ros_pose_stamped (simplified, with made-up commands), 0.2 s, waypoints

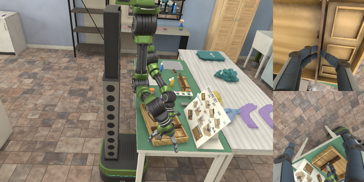R 208 -621 1075, 0 0 -100, -88 47 0, 126, tips 0 -75 146, 12 74 147, -12 74 147. L 305 -281 881, -1 10 -99, 20 -98 -10, 1, tips 0 10 144, 12 -8 146, -12 -8 146. Base. Camera 10 -1308 1866, 4 83 -56, 100 -1 7
right_pose: {position: {x: 0.2075, y: -0.6205, z: 1.0754}, orientation: {x: -0.516, y: 0.857, z: 0.001, w: 0.001}}
right_gripper: {position: 0.1261}
right_thumb: {thumb_x: 0.0000, thumb_y: -0.0749, thumb_z: 0.1456}
right_index: {index_x: 0.0115, index_y: 0.0736, index_z: 0.1467}
right_middle: {middle_x: -0.0115, middle_y: 0.0736, middle_z: 0.1467}
left_pose: {position: {x: 0.3051, y: -0.2807, z: 0.8813}, orientation: {x: -0.994, y: -0.099, z: 0.002, w: 0.052}}
left_gripper: {position: 0.0009}
left_thumb: {thumb_x: 0.0000, thumb_y: 0.0102, thumb_z: 0.1444}
left_index: {index_x: 0.0115, index_y: -0.0079, index_z: 0.1457}
left_middle: {middle_x: -0.0115, middle_y: -0.0078, middle_z: 0.1457}
base: {forward: 0.0000, left: 0.0000, turn_left: 0.000}

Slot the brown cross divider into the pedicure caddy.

right_pose: {position: {x: 0.2071, y: -0.6199, z: 1.0760}, orientation: {x: -0.521, y: 0.854, z: 0.002, w: 0.000}}
left_pose: {position: {x: 0.3049, y: -0.2792, z: 0.8806}, orientation: {x: -0.993, y: -0.102, z: 0.002, w: 0.054}}
left_gripper: {position: 0.0162}
left_thumb: {thumb_x: 0.0000, thumb_y: 0.0204, thumb_z: 0.1447}
left_index: {index_x: 0.0115, index_y: -0.0180, index_z: 0.1458}
left_middle: {middle_x: -0.0115, middle_y: -0.0188, middle_z: 0.1459}
base: {forward: 0.0005, left: -0.0004, turn_left: 0.001}
